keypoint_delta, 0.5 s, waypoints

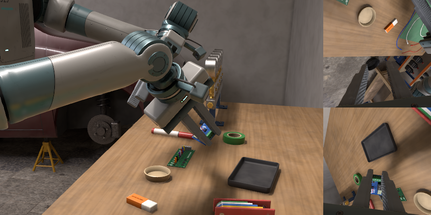R 105 249 727, 50 69 52, -66 70 -29, 19. L -52 191 808, -40 68 -62, 41 -47 -78, 39. Camera 1202, 0 25 97, 100 -1 0

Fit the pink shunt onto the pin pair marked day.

R606508511437565463449522488 L500500500
